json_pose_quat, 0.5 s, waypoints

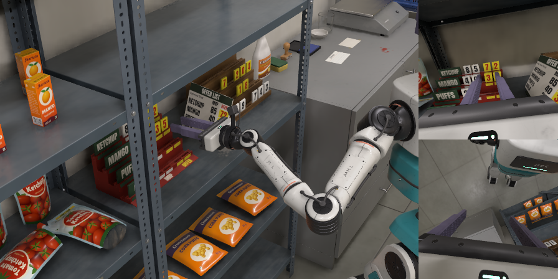R 334 -166 346, 0 0 -100, 0 100 0, 128. L 406 695 151, 83 55 -9, 55 -83 0, 40. Base. Camera -1036 1142 1040, 79 -30 -53, -37 -93 -3
{"right": {"position": [0.334, -0.166, 0.346], "rotation": [0.000, 0.000, -1.000, 0.000], "gripper": 0.128}, "left": {"position": [0.406, 0.695, 0.151], "rotation": [0.196, -0.707, -0.213, -0.645], "gripper": 0.040}, "base": [0.000, 0.000, 0.000]}

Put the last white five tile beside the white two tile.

{"left": {"position": [0.474, 0.547, 0.214], "rotation": [0.195, -0.706, -0.212, -0.647]}}
